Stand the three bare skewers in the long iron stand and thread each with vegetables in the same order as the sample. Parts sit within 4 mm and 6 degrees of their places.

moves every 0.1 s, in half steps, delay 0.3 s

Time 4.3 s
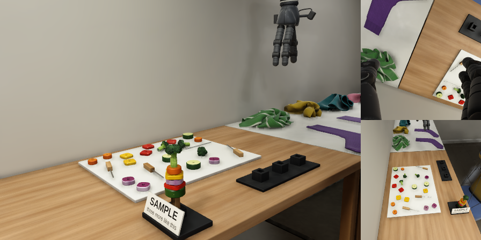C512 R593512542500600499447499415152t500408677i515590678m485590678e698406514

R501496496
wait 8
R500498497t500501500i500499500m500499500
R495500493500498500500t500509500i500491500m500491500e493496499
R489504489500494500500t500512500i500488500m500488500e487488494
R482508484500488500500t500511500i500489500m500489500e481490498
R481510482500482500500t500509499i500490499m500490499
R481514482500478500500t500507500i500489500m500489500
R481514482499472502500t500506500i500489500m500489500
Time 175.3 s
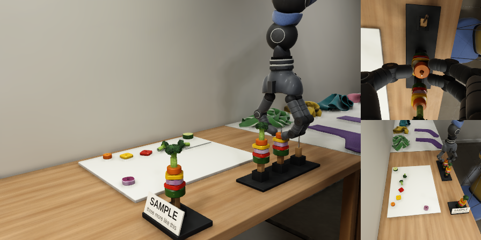C512 R566560463502600497562497421026t500474658i515522660m485523660e637433533

hold
hold
R500486497
R500472497500502500500t500497500i500504500m500504500
R498454499500504500500t500495500i500505500m500505500
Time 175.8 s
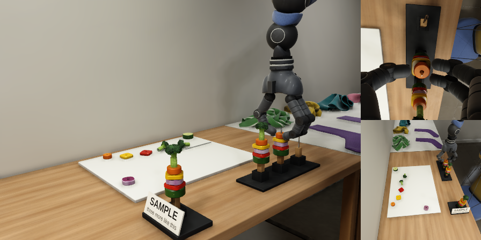C512 R566560463502600497562497421033t500471659i515527660m485527660e637433533

R493440505500512500500e530472491
R474438520501534498500
R453450537500558497500
R440470550500570497500
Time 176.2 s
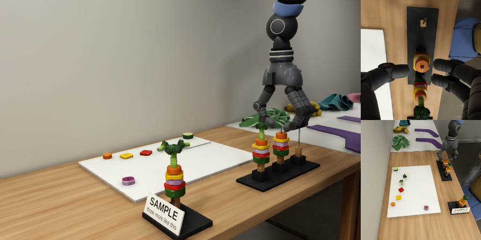C512 R566553463502600497560497420040t500468659i515530660m485530660e640430533

R439486554501572496500e482508501
R437496554501572496500e477506500
R435504553502574497500e472514503
R437510555502574497500e468522505
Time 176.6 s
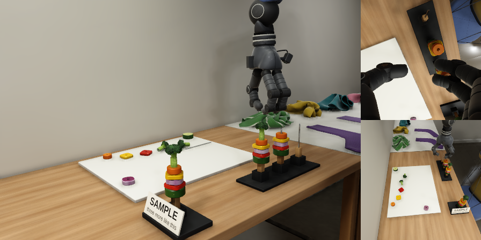C512 R555544473503600496519495402043t500466659i515532660m485532660e642427531

R437512555502572497500e466524504
R437516555502572497500e462526503
R437518555502572497500e460528502
R437522555504572495500e456530501
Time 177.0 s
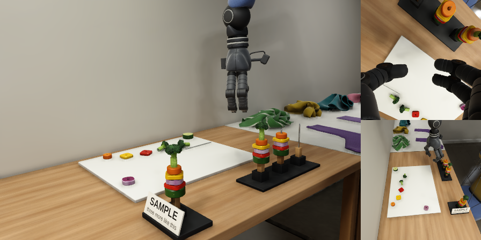C512 R540546486504600494463496407043t500466659i515532660m485532660e635429531

R438526553504572495500e453534501
R438528553504572495500e453536501
R438530553505572497500e450538499
R439532551505572497500e448542498
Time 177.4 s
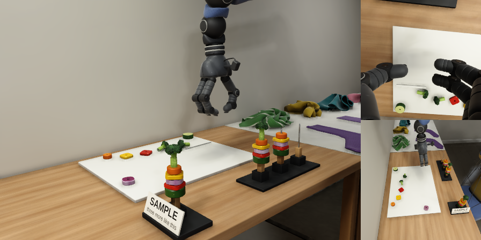C512 R526551498506600493419500441043t500466659i515532660m485532660e625434531

R439536551504572495500e447544496
R440540550504572495500e444548494
R444544548505570494500e444536487
R453550540504558495500e445526482
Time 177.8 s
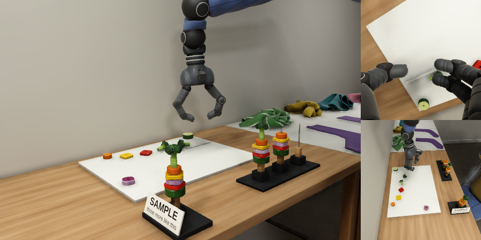C512 R512558511506599491400506494043t500466659i515532660m485532660e614442530

R463548527504542498500e457530489
R480536515504522501500
R493526505
R500512500502500501500
